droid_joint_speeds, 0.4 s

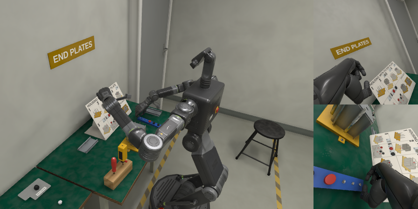R joints 54 34 -77 85 59 -39 -25, 517 -92 36, 27 -10 -96, 34 94 0, 3, tips 18 33 107, 18 60 108, 6 43 75, -10 40 66, -21 39 60. L joints 97 94 -83 112 127 -30 -18, 449 342 447, 44 -49 -75, -74 27 -61, 7, tips 18 -31 106, 18 -63 108, 6 -44 74, -10 -40 66, -21 -39 60. Torso joints 378. Base. Camera -351 1163 1138, 42 -73 -54, -85 -53 7

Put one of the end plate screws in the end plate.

[-0.05, -0.03, -0.01, -0.09, 0.00, 0.07, -0.06, 0.97, 0.000, 0.000, 0.000, 0.000, 0.000, 0.000, 0.000, 0.000, 0.000, 0.000, 0.000, 0.000, 0.000, 0.000, 0.000, 0.00, 0.00, 0.00, 0.00, 0.00, 0.00, 0.00, 0.93, 0.000, 0.000, 0.000, 0.000, 0.000, 0.000, 0.000, 0.000, 0.000, 0.000, 0.000, 0.000, 0.000, 0.000, 0.000, 0.000, 0.000, 0.000, 0.000]
